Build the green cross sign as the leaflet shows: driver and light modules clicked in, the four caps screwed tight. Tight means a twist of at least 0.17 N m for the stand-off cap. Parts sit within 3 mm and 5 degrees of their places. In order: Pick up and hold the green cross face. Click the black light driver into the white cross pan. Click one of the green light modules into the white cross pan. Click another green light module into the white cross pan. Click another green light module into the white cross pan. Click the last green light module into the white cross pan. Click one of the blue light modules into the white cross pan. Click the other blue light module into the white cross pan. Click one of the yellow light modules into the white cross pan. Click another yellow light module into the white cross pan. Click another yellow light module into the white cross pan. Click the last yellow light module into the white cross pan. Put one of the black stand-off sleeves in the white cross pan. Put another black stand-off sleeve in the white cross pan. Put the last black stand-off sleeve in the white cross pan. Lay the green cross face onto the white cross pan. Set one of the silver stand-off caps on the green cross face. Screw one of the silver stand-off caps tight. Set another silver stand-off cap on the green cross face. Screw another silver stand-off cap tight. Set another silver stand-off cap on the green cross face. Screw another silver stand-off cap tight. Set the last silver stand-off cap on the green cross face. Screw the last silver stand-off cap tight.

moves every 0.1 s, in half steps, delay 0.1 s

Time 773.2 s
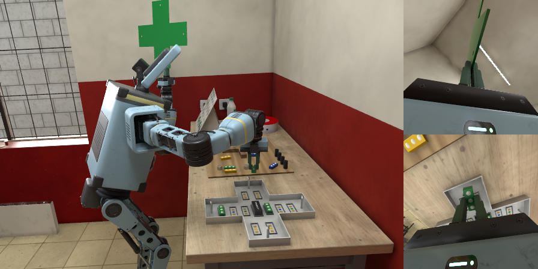C519 R546640527500600500600500491019e486594475 L442542712505400507444491417004e433662669

R465500395500488502500
R465500395500490502500e422502462
R465504397500490500500e426506471
R470516412500490500500
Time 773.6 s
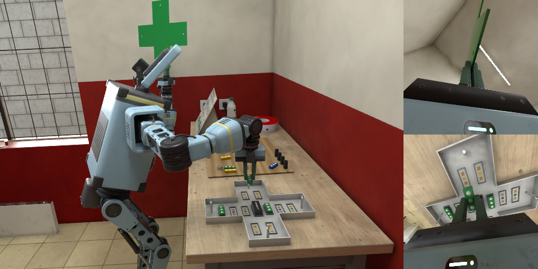C519 R539640504500600501600500499019e469594467 L442542712505400507444491417004e433662669

R477530430498492500500
R485544455
R492554475500498500500
R497550490
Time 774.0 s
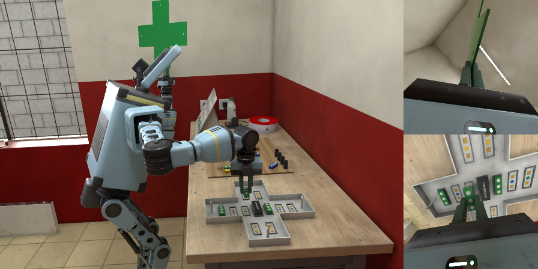C519 R534647491500600500600500504019e461593464 L441542712505400507444491417004e434662669

R500536496
R502520500
hold
hold
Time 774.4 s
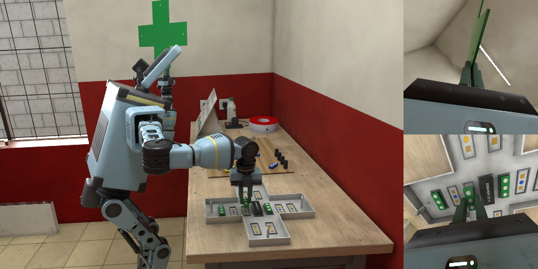C519 R534654490500600500600500504019e461593464 L442542712505400507444491417004e434662669

hold
hold
R500518500
R500534500
R500530498
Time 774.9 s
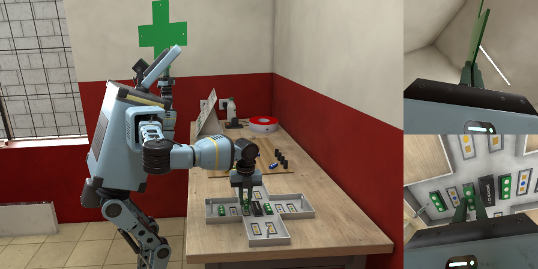C519 R534658490500600500600500504019e462593465 L441542712505400507444491417004e434662669

R500516496
R498510496
R498510496
R500526498e502508500
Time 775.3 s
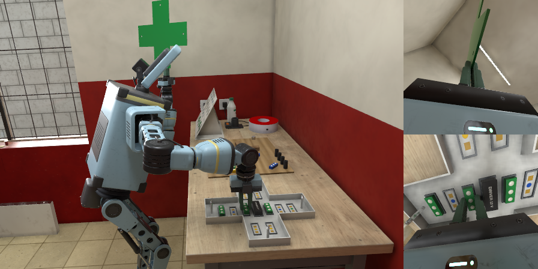C519 R534661489500600500600500504019e462593465 L441542712505400507444491417004e434662669

R500540500
R500538500
hold
R500538500
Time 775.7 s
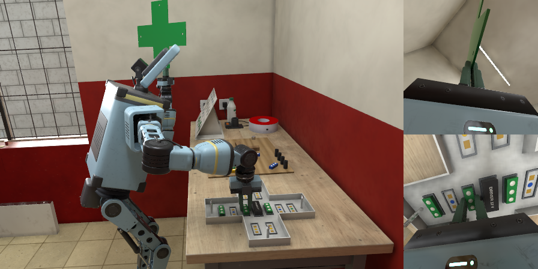C519 R534661489501600500600499504019e462594465 L441542713505400508444491417004e433662668

hold
R500534500
R500516500
R498498500
R498494500
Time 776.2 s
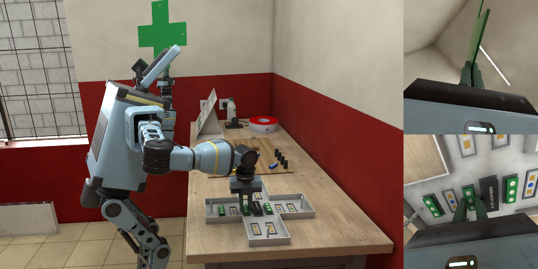C519 R534661489501600500600499504019e462594464 L441542713505400508444491417004e433663669

hold
R500492500
hold
R500494500500500502510
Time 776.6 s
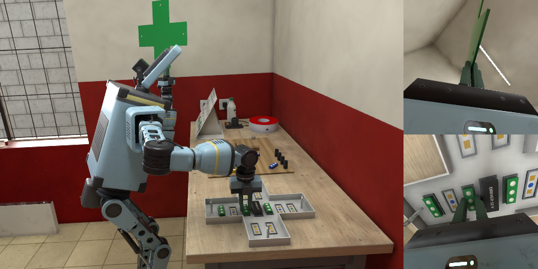C519 R534661489501600500600499504019e462594464 L442541712505400507444491417004e434662669

R500494502500500500509
hold
R498500500
hold
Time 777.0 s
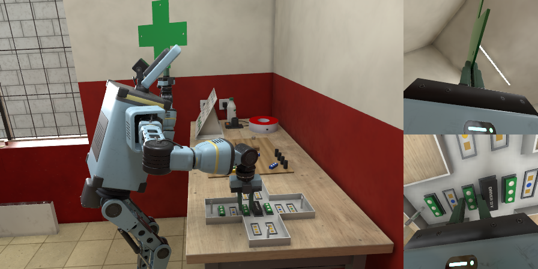C519 R534660489501600500600499504028e462593464 L441542712505400507444491417004e434662669

hold
hold
R500484500
R500466500
R500446504500498500500
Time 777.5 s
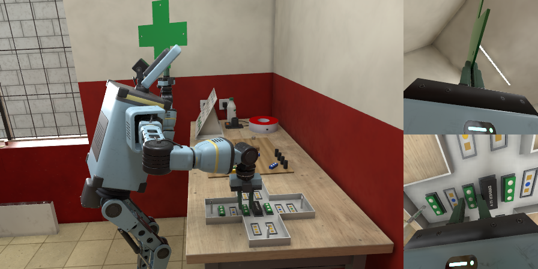C519 R534657489501600500600499504028e461593464 L442542712505400507444491417004e434662669

R499436512500494502500e502504500
R496438530500486502500e510504503
R496448552500476500500e514500503
R493468574500466500500e524504506
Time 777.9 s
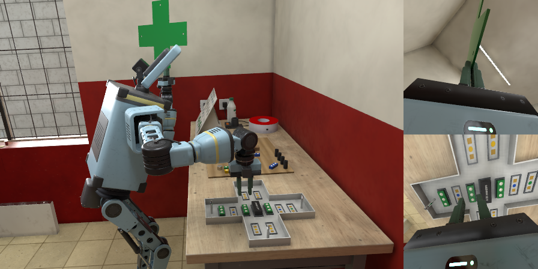C519 R534644496500600500599500515028e463594465 L442542712505400507444491417004e433662669

R492484592500458500497
R491498602500452502500
R491500606500450502497
R493500606502450500500
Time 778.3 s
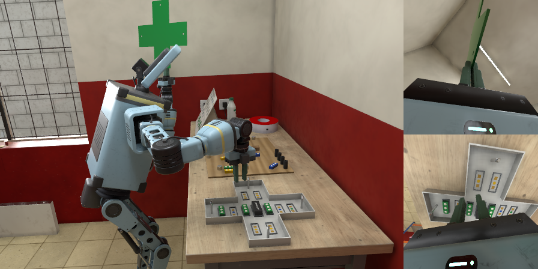C519 R531642517500600500588500547024e472594468 L442542712505400507444491417004e433662669

R491500606502450500500
R491500606500450500500
R490500608500450500500
R490502608500450500500
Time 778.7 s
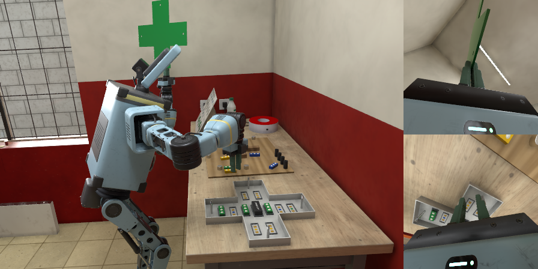C519 R529642541500600500564500577024e487594476 L442542712505400507444491417004e433662669

R490502608500452500500e576498556
R492500608502452500500
R493500606502452500500
R491508598500454502500
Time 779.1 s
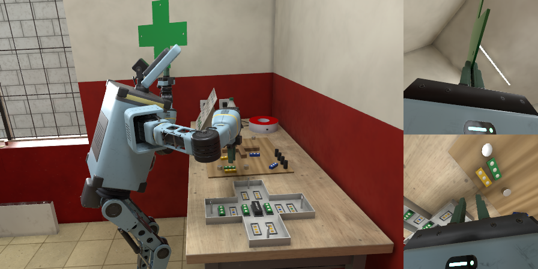C519 R527642564500600500532500595024e504594490 L442542712505400507444491417004e433662668

R492516586500458500500
R493526564500468500500
R497532544502480500500
R498534524502490500500
